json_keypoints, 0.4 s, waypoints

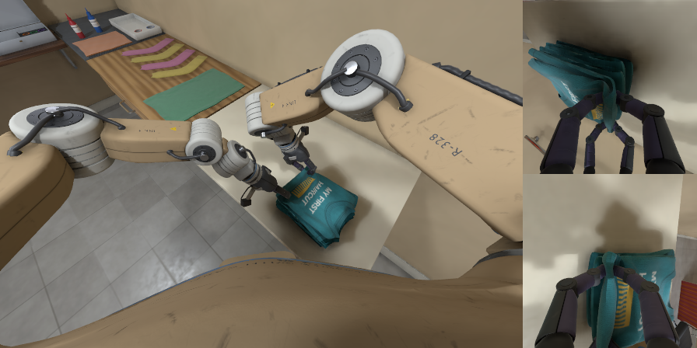R 400 -205 886, -11 -50 -86, -70 -58 42, 2, tips 0 -10 145, 0 9 145. L 325 -108 884, -6 -60 -80, 68 56 -47, 3, tips 0 10 144, 0 -9 145. Base. Head -7 57. Camera 88 -8 1392, 53 -7 -84, -12 -99 0
{"right": {"points": [412.8, -145.2, 989.5, 407.7, -198.4, 881.4, 392.2, -211.2, 890.8], "thumb": [0.0, -10.0, 144.7], "index": [0.0, 8.7, 145.1]}, "left": {"points": [331.7, -35.9, 979.9, 332.5, -101.3, 878.6, 317.1, -114.0, 889.3], "thumb": [0.0, 10.4, 144.3], "index": [0.0, -8.9, 144.6]}, "base": [0.0, 0.0, 0.000], "head": [-0.122, 1.002]}

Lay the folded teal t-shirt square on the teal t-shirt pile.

{"right": {"points": [407.6, -149.0, 991.6, 401.9, -202.5, 883.9, 387.9, -214.1, 892.2], "thumb": [0.0, 12.7, 131.5], "index": [0.0, -23.8, 124.4]}, "left": {"points": [325.8, -39.7, 982.8, 325.9, -105.6, 882.0, 312.3, -116.8, 891.4], "thumb": [0.0, -11.8, 131.8], "index": [0.0, 22.3, 124.8]}}
